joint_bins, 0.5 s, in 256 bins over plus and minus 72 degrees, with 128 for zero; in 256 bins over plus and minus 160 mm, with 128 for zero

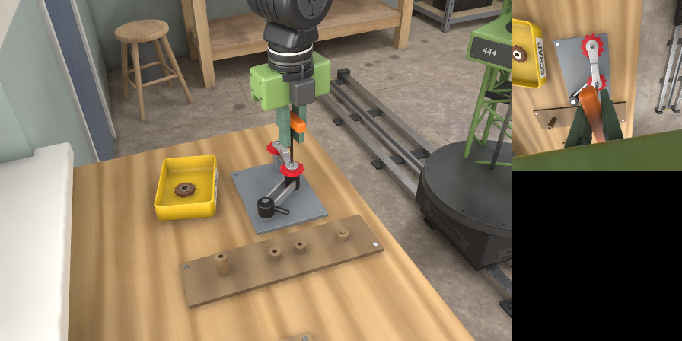R joints 1 44 88 0 48 103, 943 -19 109, 0 0 -100, -97 25 0, 14. Torso joints 520. Camera 1354 425 517, -48 -64 -60, -77 64 -7

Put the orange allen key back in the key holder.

126 135 109 128 141 134 0 128
